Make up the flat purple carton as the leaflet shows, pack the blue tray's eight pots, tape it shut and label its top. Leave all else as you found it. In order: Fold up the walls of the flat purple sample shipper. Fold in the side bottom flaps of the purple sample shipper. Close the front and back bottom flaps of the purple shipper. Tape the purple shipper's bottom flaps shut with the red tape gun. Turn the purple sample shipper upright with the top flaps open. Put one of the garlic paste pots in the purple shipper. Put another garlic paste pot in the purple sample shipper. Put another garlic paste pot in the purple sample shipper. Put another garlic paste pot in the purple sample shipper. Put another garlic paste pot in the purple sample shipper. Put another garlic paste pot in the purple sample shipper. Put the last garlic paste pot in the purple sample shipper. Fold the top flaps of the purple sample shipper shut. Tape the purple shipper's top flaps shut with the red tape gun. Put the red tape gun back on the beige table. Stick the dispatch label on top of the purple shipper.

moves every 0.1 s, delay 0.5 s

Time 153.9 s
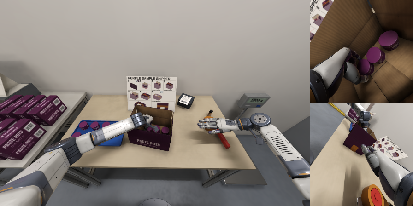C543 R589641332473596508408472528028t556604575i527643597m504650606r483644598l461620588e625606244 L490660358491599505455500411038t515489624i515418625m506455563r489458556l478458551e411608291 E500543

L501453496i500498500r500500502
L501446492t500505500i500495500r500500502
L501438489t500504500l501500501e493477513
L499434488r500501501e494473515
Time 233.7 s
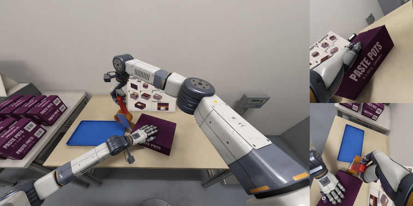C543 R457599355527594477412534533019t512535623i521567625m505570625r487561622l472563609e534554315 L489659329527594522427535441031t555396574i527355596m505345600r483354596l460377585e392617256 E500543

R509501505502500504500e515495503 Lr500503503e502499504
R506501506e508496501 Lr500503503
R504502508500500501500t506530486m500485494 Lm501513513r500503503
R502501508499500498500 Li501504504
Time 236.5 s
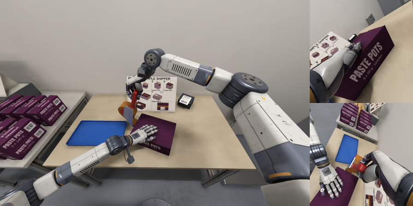C543 R478587353500599488405503531019t515535623i521569625m505570625r487561622l472563609e574552317 L488658329527593523427536441030t555396574i527357597m504347602r482355597l460377585e391617256 E500543

R534512489501500505500 Li500503503
R531513489501500504500
R528512491501500503500 Lm501513513
R518509494
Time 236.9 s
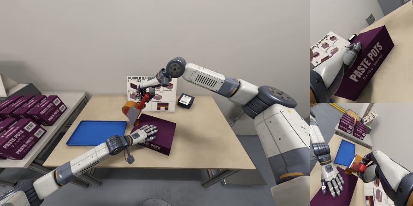C543 R491588349482598495406484531019t515535623i521569625m505570625r487561622l472563609e595561310 L488658330527594523427535441030t555396574i527357597m504347602r482355597l460377585e391617256 E500543

R508506497 Li500503503
R501505500
R500505501498500497500 Lr501502503
hold
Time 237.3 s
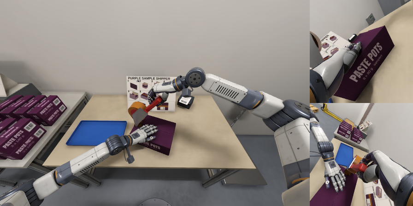C543 R503590344469595500409470530019t516535623i521568625m504569625r487561622l472563609e610567300 L488658330527594523428535441030t555396574i526357597m504347602r482355598l460377585e391617256 E500543

L498506498i501503503r501503503
L498494499m502514514
L499482497494500506500
L500472494493499507500i500500501m502513512r501500500
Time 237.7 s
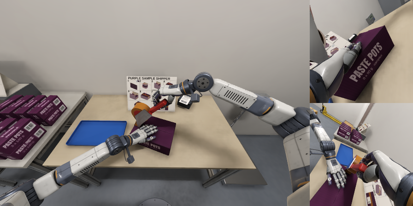C543 R507591342466594501410467529018t516534623i521568625m504568625r487561622l472563609e615569296 L488658330527594523428535441030t555396574i526357597m504346602r482355597l460377585e391617256 E500543

L497471487492499509500i500498498m501507505r500498498
L491476477493500509500m500497497
L485487470493502508500i500498498m499488489r499498498
L484499468494504507500m499488489
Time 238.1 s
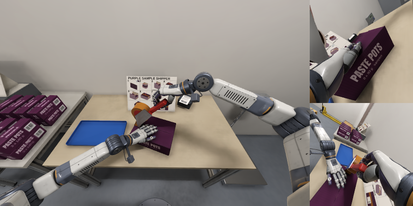C543 R507591342466594501410467530018t516534623i521568625m504568625r487561622l472563609e615569295 L488656329526594522427534440028t555396574i527358598m504348604r483357599l460377585e390616257 E500543

L487510474495504505500m499493492
L492521485497503503500m499497496
L497526494
L499526499
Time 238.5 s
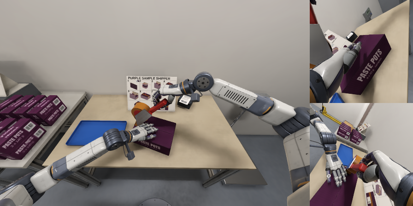C543 R507591342466594501410467530018t516534623i521568625m504568625r487561622l472563609e615568295 L486646323515598514425520437023t555396574i527358598m506359614r483356598l460377585e389614260 E500543

R507505497499499497500 L500520499
R520505494 L499516499m501502503
R533506491499498498500 Li499503503m501505507
R540507488499499499500 Lm501507509
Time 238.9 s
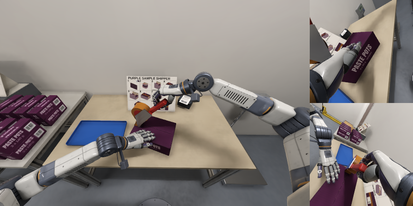C543 R507591342466594501410467530018t516534623i521568625m504568625r487561622l472563609e615569295 L480649313509599507421511439030t555396574i527356597m505347603r482355597l460377585e384610256 E500543

R542507486499499500500e525499468 Li499505505m501505507r500504505
R541507486499499500500e526496465 Li500504505m501506508r501505506
R539507487499499500500 Li500503504m501507509r501505506
R535507488499500500500 Lm501508510r501506507
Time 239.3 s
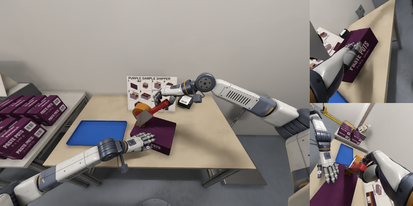C543 R511591341466594501410467529018t516534623i521568625m504568625r487561622l472563609e618569294 L481655313512599510421515440034t555396574i527353593m504341595r482352593l460377585e385611253 E500543

R527506491 Li500505506m502509511r501506507
R515505495 Lm502510511r501507508
L499510500495500505500i500506507m502510512r501507508
L499510500i500506507m502512513r501507508
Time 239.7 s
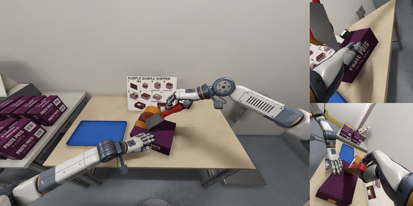C543 R526592336463593502411464528018t516534624i521568625m504568625r487561622l472563609e628570280 L481655313513599511422516440034t555396574i527354593m504341595r482352594l460377585e384611253 E500543

Lm502513513r501507508
Li499506507m502514514r501507507
Re498506502 Lr501507507
Re496516502
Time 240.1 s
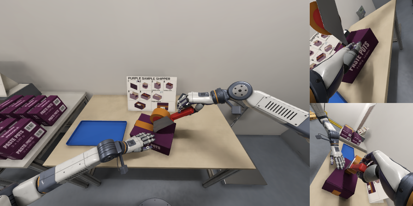C543 R536593332460592502412461528018t516534624i521567625m504568625r487561622l472563609e634569270 L481655313513599511422517440033t555396574i527355594m504343597r482353595l460377585e384611253 E500543

Re494523502
Re492525503
Re491526503 Li499505505m502513513
Re488529504
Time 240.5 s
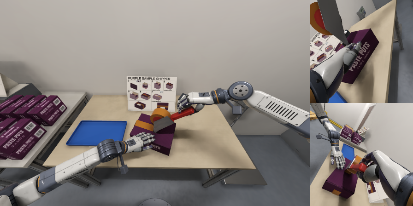C543 R536593332461592502412462528018t516534624i521567625m504568625r487561622l472563609e634569270 L481654313513598512422518440031t555396574i527356597m504345599r482355597l460377585e384611253 E500543

Re486530504 Lm502513514r501505506
Rt503528488m501483493e484531505
Re481532505 Lm502514515r501505505
Re478534506 Li499504504m502514514
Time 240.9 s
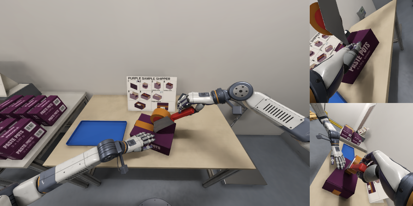C543 R536593332461592502412461527018t516534624i521567625m504568625r487561622l472563609e632577270 L481654313513598512422518440031t555396574i527357597m504345600r482356598l460377585e384611253 E500543

Re475533507 Lm502513513
Re478527506
hold
Lm502514513r501504504
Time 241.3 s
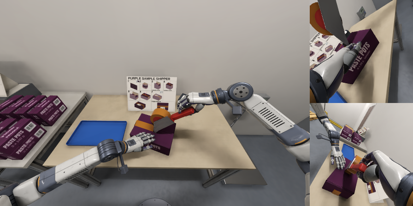C543 R536593332460592502412461528018t516534624i521567625m504568625r487561622l472563609e627589270 L481654313513598512422518440030t555396574i527357597m504345600r482356598l460377585e384611253 E500543

Lm502514514
Lm502515514
Lm502516515r501504505
R503504500
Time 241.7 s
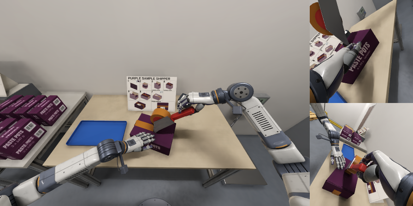C543 R536593332460592502412461528018t516534624i521567625m505568625r487561622l472563609e618602272 L481654313514598512422518440030t555396574i527357597m504345600r482356598l460377585e384611252 E500543

R515505496499499498500 Lm502517515r501504504
R529505492500500499500 Lm502517516
R537506488500500500500 Li499503504
R539507487500500500500
R539507486 Lm502517516
R538506487500500499500 Li499503503m502518516
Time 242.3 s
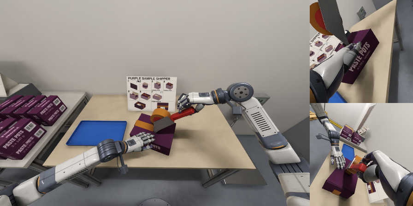C543 R537593332460592502412461528018t516534624i521567625m505568625r487561622l472563609e617603272 L481654313514598512422518440030t555396574i527357597m504345600r482356598l460377585e384611253 E500543

R535506488500499500500 Li499502502m502518517
R528506490 Lr501504505
R517504494 Li499503503m502518517
Lr501503504
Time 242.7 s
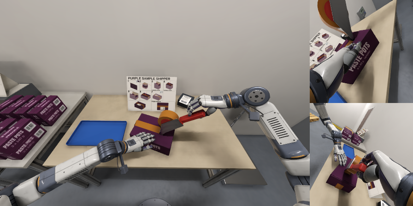C543 R549594328457590503413458527018t516534624i521567625m505568625r487561622l472563609e624602260 L481654314514598512422518440030t555396574i527357597m504346601r482356598l460377585e384611253 E500543

Lm502519517
Li499502502r501503503
R500503501499500498500 Lr501502503
R502504500501501504500 Lm502519517
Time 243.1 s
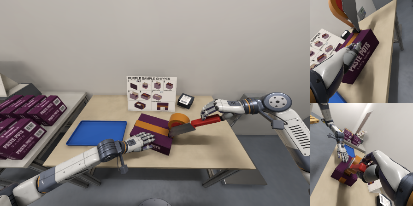C543 R563596323454589504415455526018t516534624i521567625m505568625r487561622l472563609e628600249 L481654314514598512422518440030t555396574i527357597m504346601r482356598l460377585e384611253 E500543

R505507499504501515500 Lm502520518r501502502
R508508498506501522500 Lr501505505
R509509498507502526500 Lr501505504
R509508497508502527500 Lr501502501
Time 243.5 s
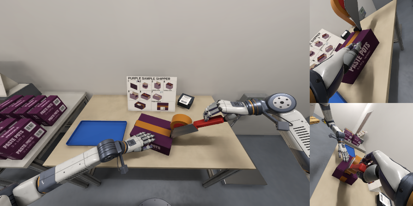C543 R565596322454589504415455526018t516534624i521567625m505568625r487561622l472563609e629600248 L481654313514598512422518440030t555396574i527357597m504346601r482356598l460377585e384611253 E500543

R508508497508502528500
R511506496507502523500 Lm502521518r501502503
R516504495505501516500 Lr501503504
R520502493504500511500 Lr500503503
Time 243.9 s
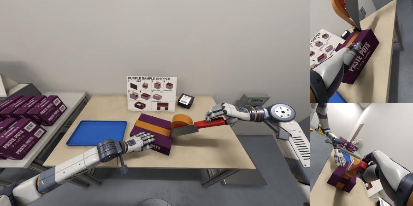C543 R566598321436576510427435524016t516534624i521565625m505566625r487561622l472563609e623609242 L481654313514598512422518440030t555396574i527357597m504346601r483356599l460377585e384611252 E500543

R522502493504499510500 Lr500501501
R519506494503499509500
R514511496502500508500 Li499501502r500501502
R508511498502500505500 Lr500501501
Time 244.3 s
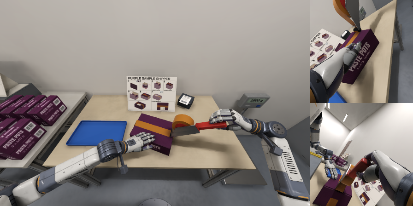C543 R570599319415549519454413517016t516534623i521565625m505565625r487561622l472563609e610623235 L481654313514598512422518440030t555396574i527357597m505346601r483356598l460377585e384611252 E500543

Li499501502m501522519
R501501501
R500500501500500502500 Li499503503
Li499504505m502522519
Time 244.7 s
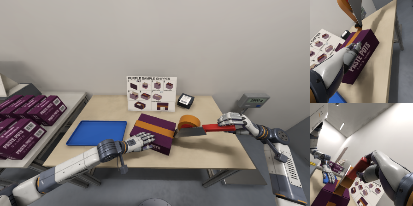C543 R578601316410537520465407513016t517534623i521566625m505565625r487561622l472563609e606625234 L481654313514598512422518440030t555396574i527357597m504346601r483356598l460377585e384611252 E500543

R500501501 Li499503503
R502508501500499502500 Li499502502
R503515502500498502500
R502518503501497505500 Li500501501m502523519
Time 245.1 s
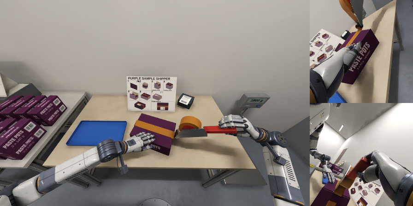C543 R579603316409535521467406512016t517534623i521566625m505565625r487561622l472563609e605626233 L481654313514598512422518441030t555396574i526357598m504346601r482356598l460377585e384611252 E500543

R499518503503498509500 Li500500499
R497518502505499516500
R496518502507500519500e477512508 Lm502523520
R497518502505500515500t502531487m499489494e483509507 Li500501501r500500501
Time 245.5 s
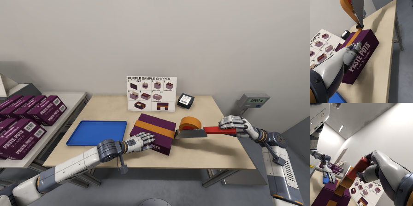C543 R580605316408534520468406512016t517534623i521566625m505565625r487561622l472563609e604626233 L481654313514598512422518440030t555396574i526357598m504346601r482356598l460377585e384611252 E500543

R498518502t502535486i499483494m499491495e491505505 Li500500501
R499518502e494503505
R497513502501500502500e495502504 Lm502524521r500503503
R491499504500500498500e498501500 Lr500504504
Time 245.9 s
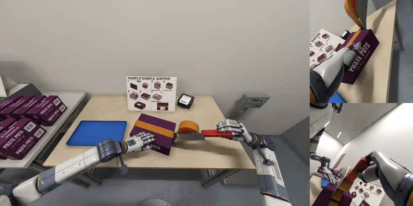C543 R579612316404521519480402507018t517531624i521564624m505563624r487561622l472563609e599629236 L481654313514598512422518440030t555396574i526357596m504346601r482356598l460377585e383611252 E500543

R485484506498500494500e502499496 Li501500500m502525520r500503503
R483476507497500493500e506497495 Li501500499m502524520r500500499
R484475507497500493500e507497497 Li501500500
R484475507497500493500t503537485m500492496e508496499 Lm502524520
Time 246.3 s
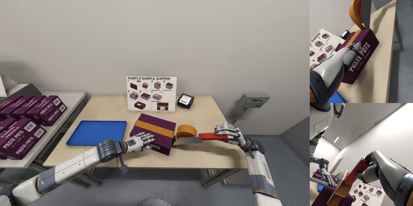C543 R579619317403514520487401505019t516528625i520563624m504562624r487561622l472563609e596631238 L481654313514598512422518440031t555396574i526356597m504346601r482355598l460377585e383611252 E500543

R483474507497501492500e508495501 Lr500500501
R482477508497501492500e509494503 Li499501500r500499500
R480479508497501492500e510494505 Lm502525520
R479480509496500492500e511493508 Lr500501500
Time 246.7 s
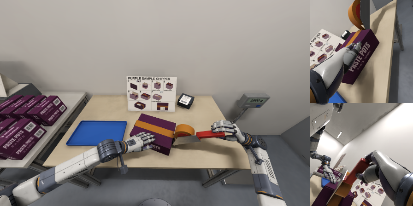C543 R574614318405526518476403509019t516528625i520563624m504562624r487561622l472563609e598630236 L481654313514598512422518440030t555396574i527356597m504346601r482356598l460377585e384611252 E500543

R479481509496500491500e511492510
R479482509497500491500e511490513
R481484508497501493500e510491512 Li500500501
R488490505499501497500e505496507
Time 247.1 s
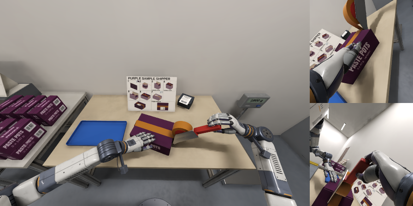C543 R567605321410541517461409514019t515529625i520563624m503563624r487561622l472563609e603627237 L481654313514598512422518440030t555396574i527357597m504346601r482354597l460377585e384611252 E500543

R498496502e500500501 Lm501526521
R512500497e499501495
R524502493501500504500e500500489
R534505488501500506500t503537483e499502485
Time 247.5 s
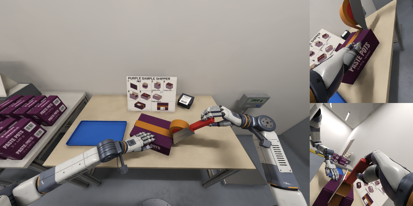C543 R559598324418556513447418519019t515529625i520563624m503563624r487561622l472563609e609622241 L481654313514598512422518440030t555396574i527357596m505346601r482355597l460377585e384611252 E500543

R538507487502500508500
R537508487503500509500 Lm501526522
R530507490503500509500
R517505495502500506500 Lm502527522
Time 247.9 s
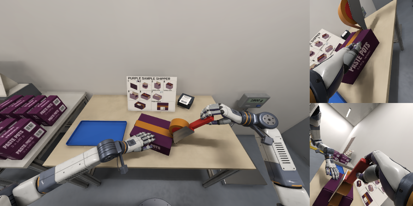C543 R561597323420558514445419520018t515530625i520564624m503563624r487561622l472563609e612620242 L481654313514598512422518440030t555396574i527356597m504346601r482355597l460377585e384611252 E500543

hold
R500500501
hold
hold
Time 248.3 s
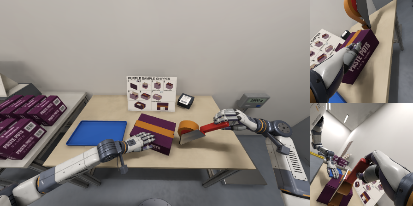C543 R575599318415550515452414518018t515530625i520564624m503564624r487561622l472563609e611621236 L481654313514598512422518440030t555396574i527356597m504346601r482355597l460377585e384611252 E500543

R507500507503497496500 L497505498
R517500515507494487500 L497492498i501500500
R527500524511491480500 L498480499m501527521
R531500527513490475500 L498473499i500500499m501525517
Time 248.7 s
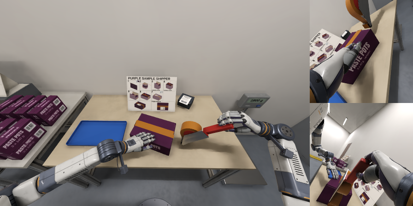C543 R577600317414548516455412517018t515530625i520564624m503564624r487561622l472563609e610622235 L481654313514598512422518440030t555396574i527356597m505346601r482355597l460377585e384611252 E500543

R533499527514489473500e527458541 L493472504497502504500i499500500m500516510
R533499526514489472500e529450534 L485474511498506503500m500501501
R533500526514489473500e528445528 L474481521498512503500m499479485
R534501526514489473500e518453527 L464489530498517503500m499476481
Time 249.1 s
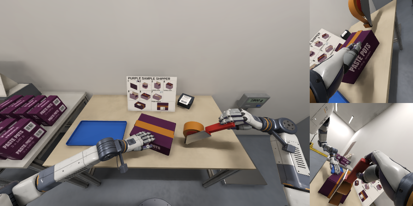C543 R582600320419557514444418509018t515530625i520564624m503564624r487561622l472563609e613619239 L481651313512599510422516440026t555396574i527357597m505354610r482355597l460377585e383611253 E500543

R534501526514489472500e507465528 L457493536498520503500m499482484
R532502525514489472500 L455495538498521503500t500499500
R528511518516492477500t502535484 L456494537498521503500m500497497
R522524507518496487500 L458494535499520502500
